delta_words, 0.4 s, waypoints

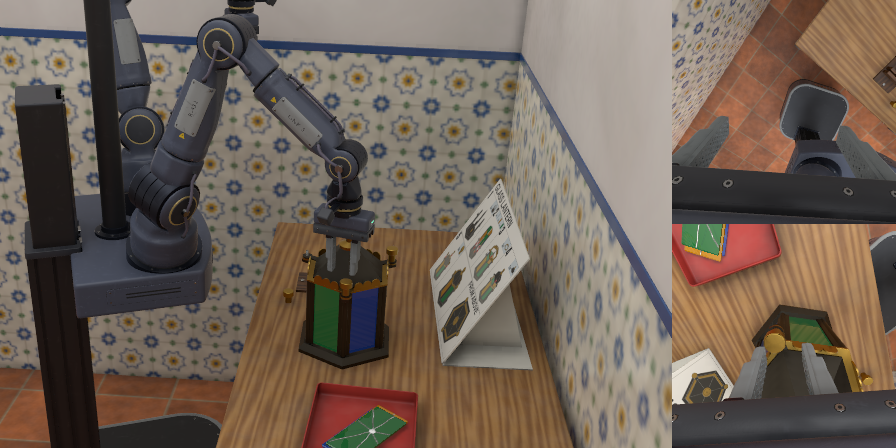R 42 802 1508, 1 100 0, -94 1 34, 35. L -224 568 2192, 0 100 0, 51 0 -86, 110. Camera 1040, 2 43 90, 100 -4 0

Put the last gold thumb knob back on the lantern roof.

R left 50 away 50 ccw 38 open 3 L right 0
